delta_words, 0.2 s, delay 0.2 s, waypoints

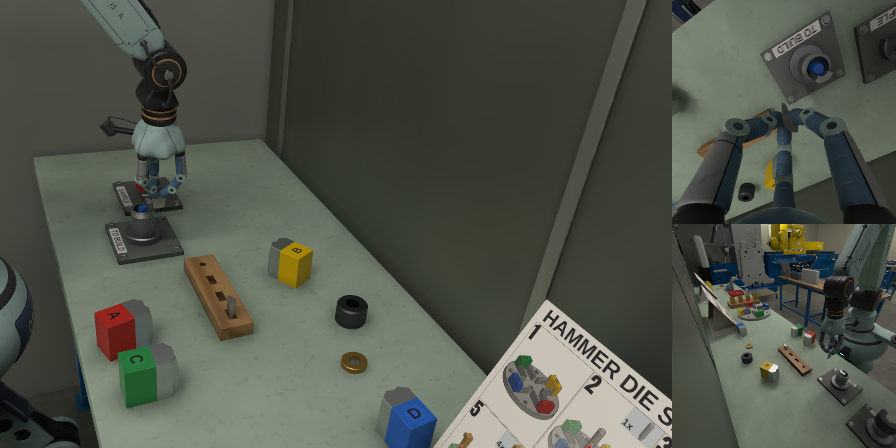R -273 568 1079, -5 99 10, 52 -6 85, 6, tips 0 -9 146, 12 7 148, -8 5 145. Base. Camera 728, 6 49 87, 99 -11 0

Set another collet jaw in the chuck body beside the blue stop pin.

R left 48 down 14 away 44 tipaway 1 cw 30 close 6t501507496i486489492m508499496 B500500500
